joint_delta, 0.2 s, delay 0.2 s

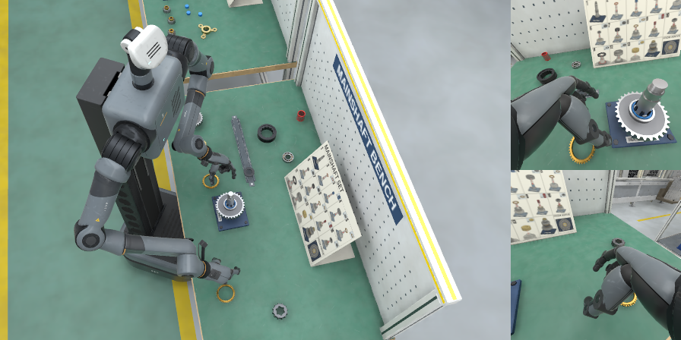R joints -17 51 -24 104 45 -22 43, 437 -304 86, 4 53 -85, 98 -21 -8, 35, tips 17 11 118, 27 82 121, 6 44 74, -13 40 66. L joints 4 38 -84 116 -30 -84 146, 302 37 117, 22 -39 -89, -69 -71 14, 52, tips 16 0 123, 28 -93 125, 6 -43 75, -13 -40 66. Torso joints 860. Base. Camera 612 -867 1922, -9 48 -87, 95 30 6

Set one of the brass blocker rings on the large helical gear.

R445389609457386494580506t500495500i500504499m500500501r500500501 L500500500500500500500501t500500500i500500500m500500500r500500500 B500500500
